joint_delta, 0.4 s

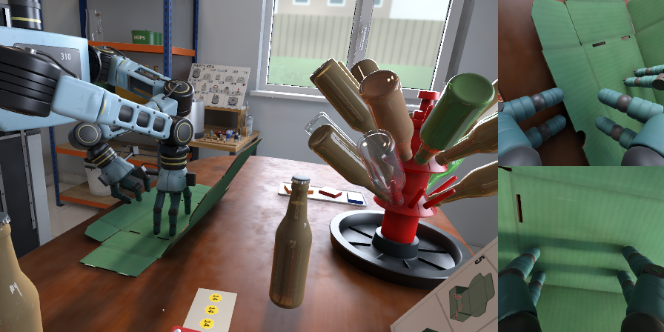R joints 87 16 -108 86 -92 71 152, 462 -24 766, 1 0 -100, -15 99 0, 103, tips 19 -59 132, 19 60 131, -19 59 132, -19 -58 132. L joints 75 8 -115 121 -138 108 100, 331 46 766, 55 28 -79, 81 -38 43, 34, tips 19 25 109, 19 -25 110, -19 -25 110, -19 25 109. Torso joints 620. Base. Camera 811 -698 1136, -23 93 -29, 96 26 7

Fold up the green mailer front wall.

R488493491487494493492498t500499500i500498501m500499500r500501500 L516474523420614508595495t500499499i500505496m500500499r500500499 B500500500
